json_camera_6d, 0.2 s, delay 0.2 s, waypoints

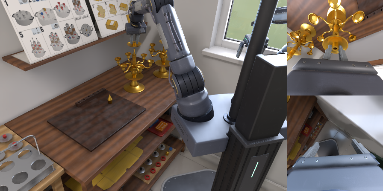R 578 -222 1285, -5 67 74, 100 -2 8, 110. L -56 -319 1377, -12 60 79, -96 13 -24, 23. Base. Camera 799, 3 -84 -54
{"right": {"position": [0.578, -0.222, 1.285], "rotation": [-0.072, -0.742, 0.667, 0.996, -0.022, 0.083], "gripper": 0.110}, "left": {"position": [-0.056, -0.319, 1.377], "rotation": [0.252, 0.792, -0.556, -0.960, 0.134, -0.244], "gripper": 0.023}, "base": [0.000, 0.000, 0.000]}

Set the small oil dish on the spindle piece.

{"right": {"position": [0.578, -0.222, 1.284], "rotation": [-0.074, -0.740, 0.668, 0.996, -0.022, 0.086], "gripper": 0.110}, "left": {"position": [-0.056, -0.297, 1.390], "rotation": [0.256, 0.790, -0.557, -0.960, 0.138, -0.245], "gripper": 0.000}, "base": [0.000, 0.000, -0.001]}
